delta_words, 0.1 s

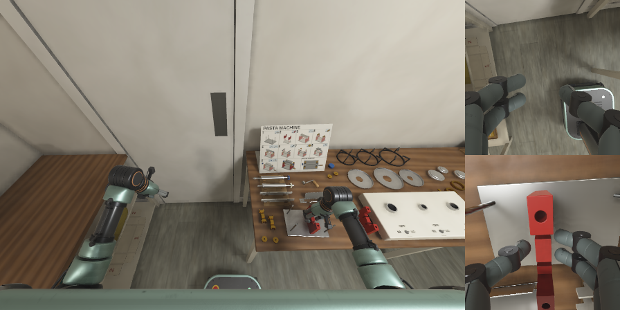R 385 774 268, 0 100 0, -100 0 4, 25, tips 0 -21 145, 12 21 147, -12 21 146. L -330 647 328, 0 97 24, 99 4 -16, 36, tips 0 27 146, 12 -26 147, -12 -26 147. Base. Head 0 49. Camera 844, 0 76 65, 100 0 0

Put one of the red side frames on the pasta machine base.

R right 0 close 9t500505500i500495500m500495500 L open 1t500500500i500499500m500499500 B500500500 E500500
